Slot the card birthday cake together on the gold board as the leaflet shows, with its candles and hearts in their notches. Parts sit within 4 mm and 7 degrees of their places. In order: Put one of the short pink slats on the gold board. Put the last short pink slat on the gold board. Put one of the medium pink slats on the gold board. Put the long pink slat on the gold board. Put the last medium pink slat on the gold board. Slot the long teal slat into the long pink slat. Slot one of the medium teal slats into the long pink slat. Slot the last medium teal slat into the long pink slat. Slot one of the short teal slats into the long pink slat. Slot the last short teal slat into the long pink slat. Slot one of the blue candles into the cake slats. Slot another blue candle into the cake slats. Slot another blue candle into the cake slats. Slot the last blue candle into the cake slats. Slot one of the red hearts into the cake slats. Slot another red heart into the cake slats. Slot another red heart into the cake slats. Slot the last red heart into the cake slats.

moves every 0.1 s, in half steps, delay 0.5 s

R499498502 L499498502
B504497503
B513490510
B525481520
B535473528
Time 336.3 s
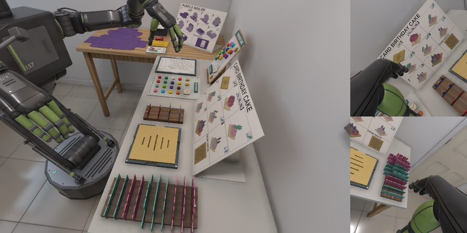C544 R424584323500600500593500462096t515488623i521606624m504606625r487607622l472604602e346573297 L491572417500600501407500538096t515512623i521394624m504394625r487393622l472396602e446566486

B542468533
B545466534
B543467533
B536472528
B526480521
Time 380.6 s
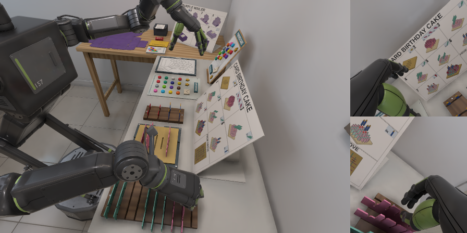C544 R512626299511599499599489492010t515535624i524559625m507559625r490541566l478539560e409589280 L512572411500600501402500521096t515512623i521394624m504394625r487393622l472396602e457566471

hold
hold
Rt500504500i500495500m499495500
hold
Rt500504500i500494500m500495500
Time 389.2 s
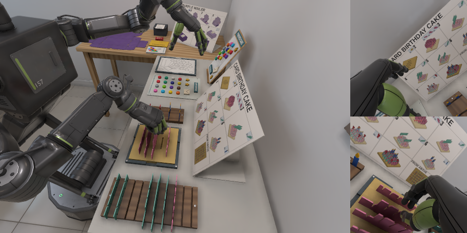C544 R486625355510599498599489489009t515535624i524559625m506559625r490540566l479539559e419593292 L512572411500600500402500521096t515512623i521394624m504394625r487393622l472396602e457566471

R531498404501498498500
R531498404
R531498404
R529498410498500499500
R525502422498498499500
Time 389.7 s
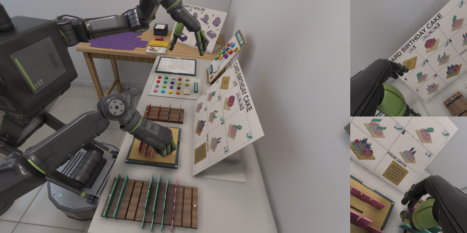C544 R494623331510600499599490490009t515535624i524559625m506559625r490540566l479539559e411590282 L512572411500600500402500521096t515512623i521394624m504394625r487393622l472396602e457566471

R516512447
R507518473500500500500
R502512491
hold
R498498503
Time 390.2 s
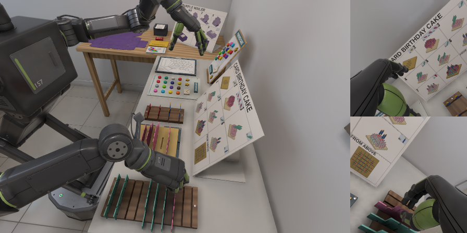C544 R503623305510599499599490492009t515535624i524559625m506559625r490540566l479539559e404588276 L512572411500600501402500521096t515512623i521394624m504394625r487393622l472396602e457566471

hold
hold
hold
hold
R498498503
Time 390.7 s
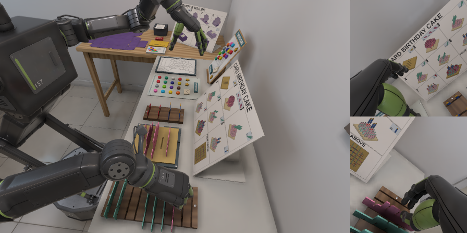C544 R505626299510599500599490492009t515535624i524559625m506559625r490540566l479539559e404588276 L512572411500600501402500521096t515512623i521394624m504394625r487393622l472396602e457566471

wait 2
R499496502
hold
R499502502
R499514502
R497520500
R497520500
R497514500
hold
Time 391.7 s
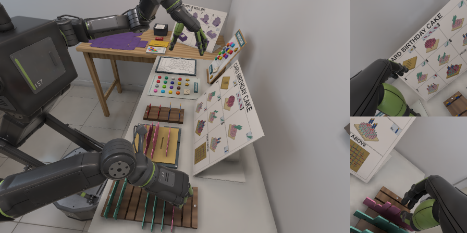C544 R505626300510599499599490492009t515535624i524559625m506559625r490540566l479539559e404588276 L512572411500600501402500521096t515512623i521394624m504394625r487393622l472396602e457566471

hold
Rt500503500i500496500m500496500
hold
Rt500503500i500495500m500496500
Rt500503500i500495500m500496500
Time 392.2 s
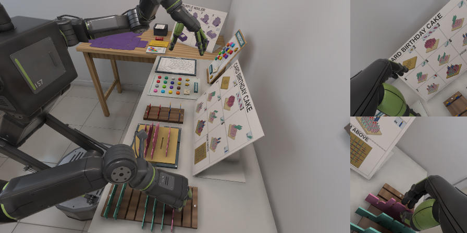C544 R505631300510599499599490492009t515535624i524559625m506559625r490540566l479539559e403590276 L512572411500600501402500521096t515512623i521394624m504394625r487393622l472396602e457566471

Rt500503500i500495500m500496500
Rt500501501
Rt501504499i499498499m500499499
Rt501510496i498497498m500498498r500500497l500500498
Rt502515494i498495497m500496497
Rt501513495r500500497l501500497
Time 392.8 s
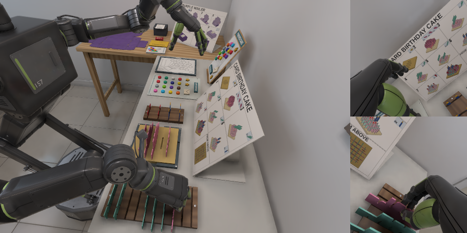C544 R505631300510599499599490492001t515538624i524554626m506554625r490540566l479539559e403590276 L512572411500600501402500521096t515512623i521394624m504394625r487393622l472396602e457566471

Ri499492497m499494497r500500497
Rr500500497l501501498
Rr500500497l500500498
R499496502r500500497l500500498
R499484502
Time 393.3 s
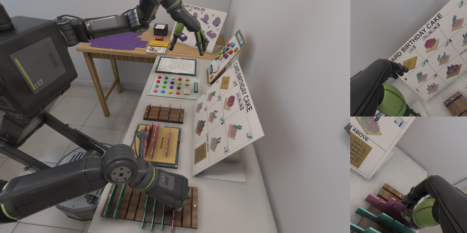C544 R505631300510599499599490492000t515540624i523553625m506553625r490540564l479539558e403590276 L512572411500600501402500521096t515512623i521394624m504394625r487393622l472396602e457566471

R499466502r500501498l500501498
R497446500
R496432505
R492424524i498494498r499501498l500501498
R488424551
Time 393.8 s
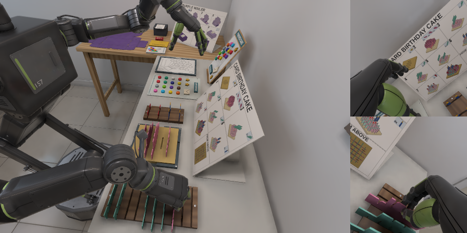C544 R505631300510599499599490492000t515540624i524552625m506553624r490540560l479540554e403590276 L512572411500600501402500521096t515512623i521394624m504394625r487393622l472396602e457566471

R482452576502500501500
R477488592503500500500m500494498r500502499
R474506603503500500500e523518522
R474512603503500500500e529520528
R474512603503500500500e530514530
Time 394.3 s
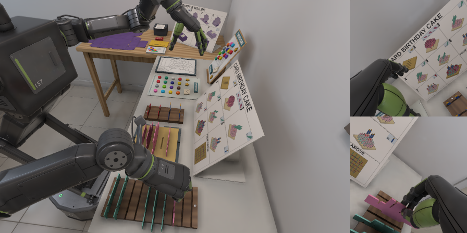C544 R505619300511599499599489492000t515540624i524552625m506553624r491541558l479541552e405585276 L512572411500600501402500521096t515512623i521394624m504394625r487393622l472396602e457566471

R473514601504500501500
R473514601
R475516598
R480530577502498501500
R484542555
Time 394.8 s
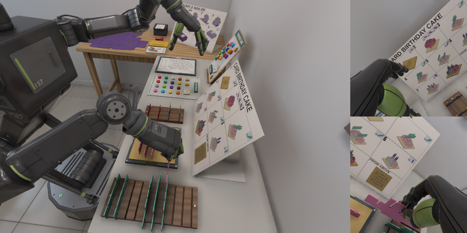C544 R499613326511599501599489492000t515540624i524552625m506553625r490543556l478541551e410585281 L512572411500600501402500521096t515512623i521394624m504394625r487393622l472396602e457566471

R489542532503500500500
R493534512
R497520500
hold
hold
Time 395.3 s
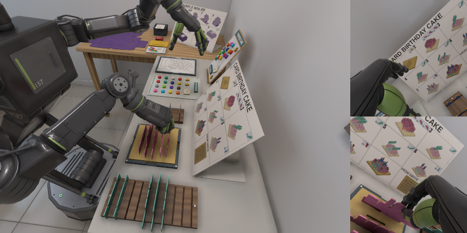C544 R492619352510599503599490492000t515540624i524552625m506553625r490543556l478541551e419588290 L512572411500600500402500521096t515512623i521394624m504394625r487393622l472396602e457566470

hold
hold
hold
R497498498
hold
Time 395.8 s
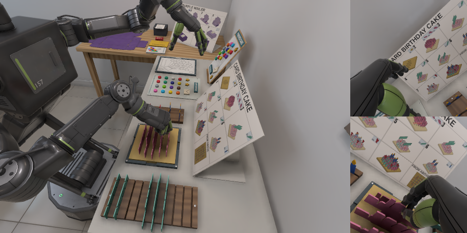C544 R491627356510599504599490492000t515540624i524552625m506553625r490543556l478541551e419593292 L512572411500600500402500521096t515512623i521394624m504394625r487393622l472396602e457566470

R498498499
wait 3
R497498500498504496500
R496500502496506495500
R494504501
R497506500
R497508500
R497506500
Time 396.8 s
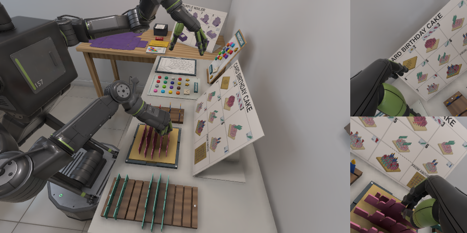C544 R491627356510599504599490492000t515540624i524552625m506553625r490543556l478541551e419593292 L512572411500600500402500521096t515512623i521394624m504394625r487393622l472396602e457566471

R497502498
R498500496
R498502499498502499500
R499504502496502499500
R498504506494500501500
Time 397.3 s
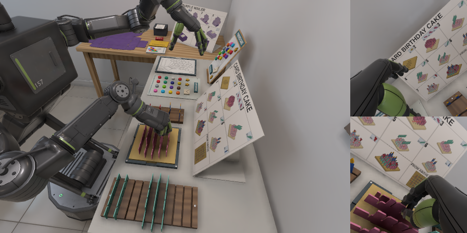C544 R491628356513599502599488489000t515540624i524552625m506553625r490543556l478541551e420594293 L512572411500600500402500521096t515512623i521394624m504394625r487393622l472396602e457566470

R498504506494500501500
R499506504494500501500
R499506502
hold
hold
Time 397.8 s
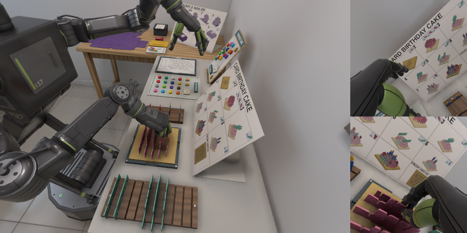C544 R491630356513599501599487489000t515540624i524552625m506553625r490543556l478541551e420594293 L512572411500600500402500521096t515512623i521394624m504394625r487393622l472396602e457566470

hold
R497500500
Rt501509497i499495498m499495497
Rt500503499i500498499m500498499
Rt500499500i500501500m500501500
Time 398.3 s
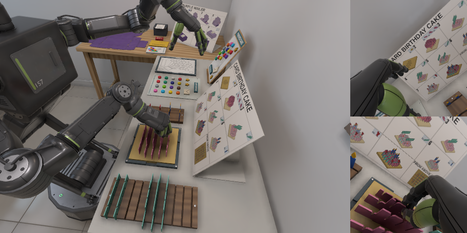C544 R491631357512599497599487489000t515540624i524552625m506553625r490543556l478541551e421594295 L512572411500600500402500521096t515512623i521394624m504394625r487393622l472396602e457566470

Rt500497500i500504500m500504500
Rt500496500i500505500m500505500
hold
Rt500499500i500504500m500503500r500499502l500499502
Rr500498506l500498505
